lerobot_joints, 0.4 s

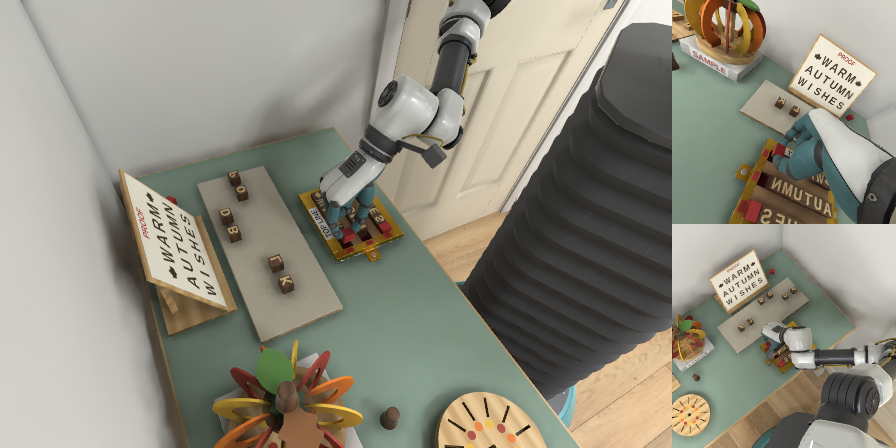R joints -37 41 115 4 -43 66, 296 -392 58, 8 16 -98, 87 -49 0, 6, tips 15 33 124, 15 63 125, 7 45 62, -10 42 56, -22 42 51. Torso joints 438. Base. Camera 686 -211 597, -56 -29 -78, -55 83 8
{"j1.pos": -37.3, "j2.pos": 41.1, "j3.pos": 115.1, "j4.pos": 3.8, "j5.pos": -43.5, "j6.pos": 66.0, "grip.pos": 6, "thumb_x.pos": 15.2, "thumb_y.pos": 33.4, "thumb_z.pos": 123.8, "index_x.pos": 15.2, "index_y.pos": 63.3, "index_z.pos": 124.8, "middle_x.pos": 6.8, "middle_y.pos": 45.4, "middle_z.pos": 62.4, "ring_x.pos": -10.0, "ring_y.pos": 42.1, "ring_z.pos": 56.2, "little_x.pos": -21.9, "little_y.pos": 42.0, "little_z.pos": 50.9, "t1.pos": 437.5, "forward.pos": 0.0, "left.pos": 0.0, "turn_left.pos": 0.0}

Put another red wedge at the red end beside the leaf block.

{"j1.pos": -37.3, "j2.pos": 38.8, "j3.pos": 113.4, "j4.pos": 0.9, "j5.pos": -41.2, "j6.pos": 66.5, "grip.pos": 0, "thumb_x.pos": 16.2, "thumb_y.pos": 44.1, "thumb_z.pos": 120.6, "index_x.pos": 16.6, "index_y.pos": 53.5, "index_z.pos": 121.9, "middle_x.pos": 6.8, "middle_y.pos": 45.5, "middle_z.pos": 62.3, "ring_x.pos": -10.5, "ring_y.pos": 41.6, "ring_z.pos": 56.9, "little_x.pos": -21.6, "little_y.pos": 42.0, "little_z.pos": 50.7, "t1.pos": 437.5, "forward.pos": 0.1, "left.pos": 0.0, "turn_left.pos": 0.0}
